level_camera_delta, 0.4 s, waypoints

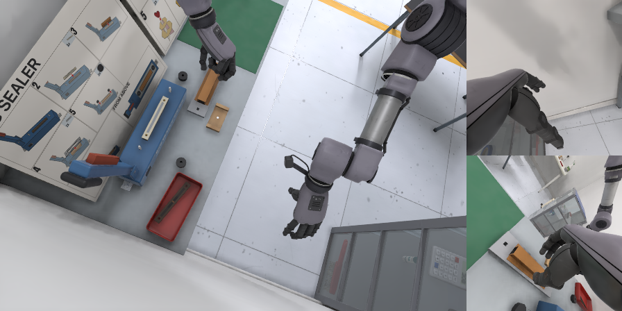R 73 716 452, -14 94 -31, 93 2 -37, 38, tips 15 19 124, 23 71 125, 5 72 125, -11 40 66, -27 38 59. L 298 777 77, 0 100 0, 10 0 99, 96, tips 15 12 123, 26 -105 124, 5 -106 125, -16 -106 122, -40 -102 103. Base. Camera 774, 17 95 28, 98 -18 0

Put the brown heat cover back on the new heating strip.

R495514490528500488490t500506499i500498500m500497500r500500500l500500500 L500500500 B500500500
